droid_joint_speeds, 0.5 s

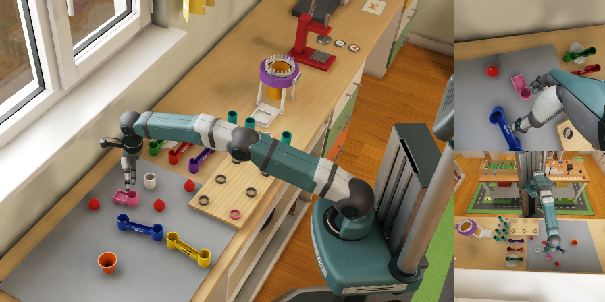R joints 26 69 34 75 67, 697 -271 130, 5 59 -80, -3 -80 -59, 78, tips 15 0 125, 21 94 125, 4 94 125. Torso joints 582. Base. Camera 586 1062 1573, -11 -71 -70, -99 10 5

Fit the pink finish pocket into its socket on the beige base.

[0.05, 0.10, -0.16, 0.10, 0.24, 0.18, 0.000, 0.000, 0.000, 0.000, 0.000, 0.000, 0.000, 0.000, 0.000, 0.000, 0.000, 0.000, 0.000]
